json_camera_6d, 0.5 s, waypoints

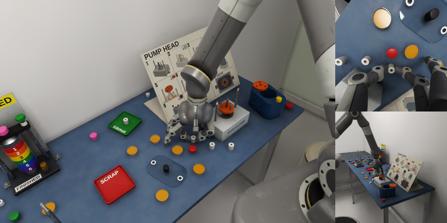R 95 93 882, 2 73 68, -99 -8 12, 12, tips 0 -18 175, 30 95 176, 0 17 177, -30 95 176. Base. Camera 703, -7 -73 -68
{"arm": {"position": [0.095, 0.093, 0.882], "rotation": [-0.140, 0.677, -0.723, -0.990, -0.081, 0.116], "gripper": 0.012, "thumb": [0.000, -0.018, 0.175], "index": [0.030, 0.095, 0.176], "middle": [0.000, 0.017, 0.177], "ring": [-0.030, 0.095, 0.176]}, "base": [0.000, 0.000, 0.000]}

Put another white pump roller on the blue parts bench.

{"arm": {"position": [0.096, 0.099, 0.887], "rotation": [-0.136, 0.679, -0.721, -0.991, -0.082, 0.110], "gripper": 0.000, "thumb": [0.000, 0.002, 0.166], "index": [0.030, 0.095, 0.176], "middle": [0.000, -0.013, 0.162], "ring": [-0.030, 0.095, 0.176]}, "base": [0.000, 0.000, 0.000]}
